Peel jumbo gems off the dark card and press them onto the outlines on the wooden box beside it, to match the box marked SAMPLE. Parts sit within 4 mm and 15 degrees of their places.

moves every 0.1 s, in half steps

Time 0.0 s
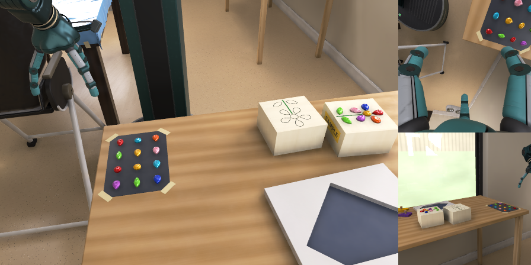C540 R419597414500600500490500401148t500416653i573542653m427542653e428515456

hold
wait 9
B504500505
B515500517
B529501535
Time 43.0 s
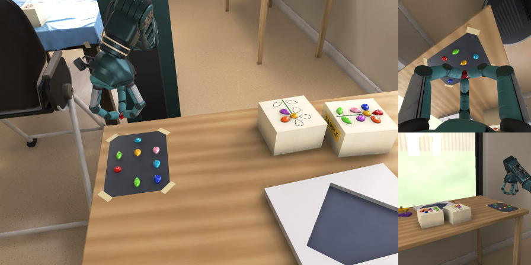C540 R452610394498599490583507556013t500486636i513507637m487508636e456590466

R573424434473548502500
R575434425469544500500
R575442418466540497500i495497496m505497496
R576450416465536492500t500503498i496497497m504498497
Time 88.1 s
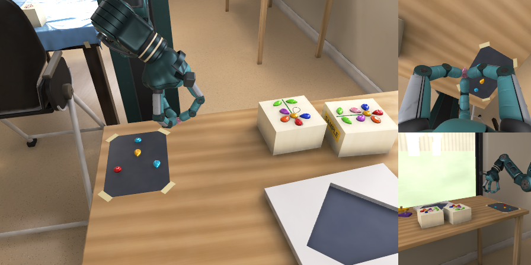C540 R484607382511598483401510489013t500485636i513507636m487507636e457584446

R607452466473434489500
R611460471468436490500
R614464471465436492500
R612470472459436498500
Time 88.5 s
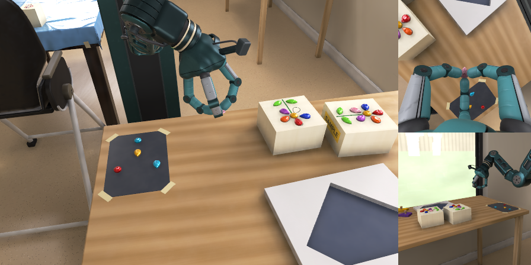C540 R510597374530591471421507439013t500485636i513507636m487507636e465579436

R608476468452436501500
R594484463442438509500
R581488457434436518500
R560494453430436529500
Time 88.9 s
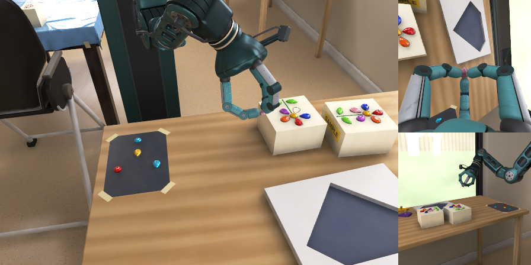C540 R530593366541579454457473414013t500485636i513507636m487507636e475573431

R540496451430436537500
R521498457432436543500
R511498463437434549500
R501500473445434559500
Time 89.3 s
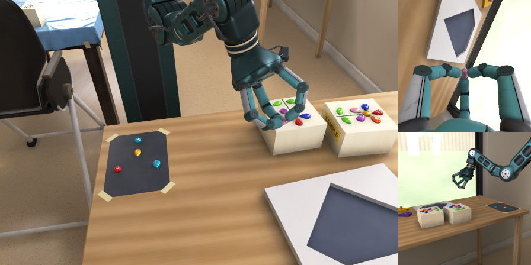C540 R536592357545566440510429430013t500485636i513507636m487507636e482570430

R493502482453434565500
R486504493462432570500
R486504501472432573500
R486504514480432576500t500504497i495496496m505496497
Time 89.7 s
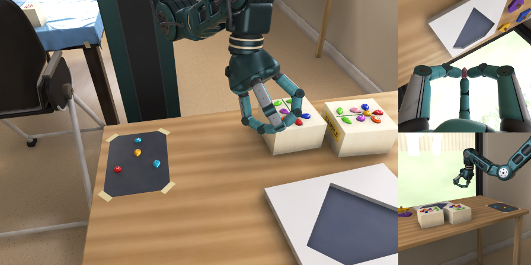C540 R534593355542570442569434470013t500485636i513507636m487507636e487568432

R487504529490432579500
R493504545498430577500
R504504559506428576500
R517502574510428569500i495496496m505496497
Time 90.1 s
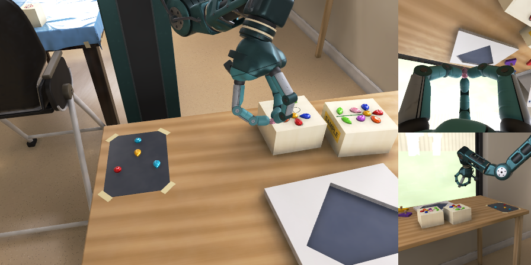C540 R532594362528585455596474510013t500485636i513507636m487507636e494567435

R528502584514426561500i495496497m505496497
R535504590518424553500i495496497m505496497
R541508593520420546500i496496497m504496497
R542512592519416539500i496496496m504496496
